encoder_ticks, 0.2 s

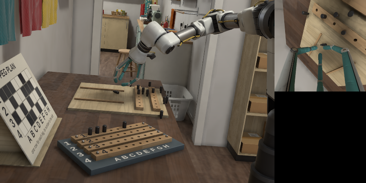R joints 71 77 -90 125 38 -77 -39, 567 -461 77, 44 -34 -83, -3 92 -40, 25, tips 0 -19 200, 17 9 199, -17 9 199. Torso joints 333. Base. Camera 471 1026 453, 1 -96 -27, -100 -3 9
2858,2924,1029,3469,2485,1169,1601,25,0,-19,200,17,9,199,-17,9,199,333,0,0,2048

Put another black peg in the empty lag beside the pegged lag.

2847,2920,1003,3468,2420,1177,1488,25,0,-19,200,17,9,199,-17,9,199,333,0,0,2048
